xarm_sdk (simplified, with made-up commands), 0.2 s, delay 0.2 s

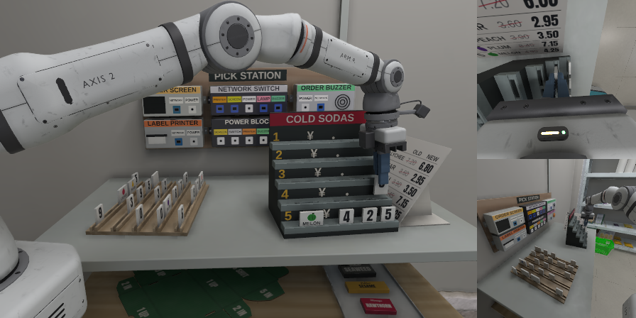R 508 -622 115, 2 -10 -100, -97 -25 0, 4. Camera -226 -404 337, 96 15 -24, 15 -99 -1
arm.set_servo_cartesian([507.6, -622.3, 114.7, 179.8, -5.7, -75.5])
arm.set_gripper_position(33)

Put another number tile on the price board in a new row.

arm.set_servo_cartesian([507.0, -624.2, 106.6, 179.8, -5.6, -75.4])
arm.set_gripper_position(2)
